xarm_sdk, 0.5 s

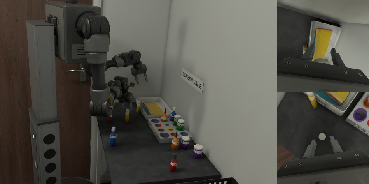R 394 -28 109, 37 20 -91, 49 -87 0, 47. L 621 154 199, 33 -10 -94, 89 -29 35, 55. Base. Camera -414 -1382 797, 51 78 -34, 85 -52 7
right.set_servo_cartesian([394.3, -28.3, 108.9, 179.8, -24.8, 29.2])
right.set_gripper_position(362)
left.set_servo_cartesian([620.7, 153.8, 198.9, 159.8, -0.3, 72.3])
left.set_gripper_position(426)
base.move(0.0, 0.0, 0.0)

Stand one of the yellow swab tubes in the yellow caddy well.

right.set_servo_cartesian([402.8, -21.6, 88.0, 179.8, -24.8, 29.2])
left.set_servo_cartesian([620.7, 153.6, 199.0, 159.8, -0.3, 72.3])
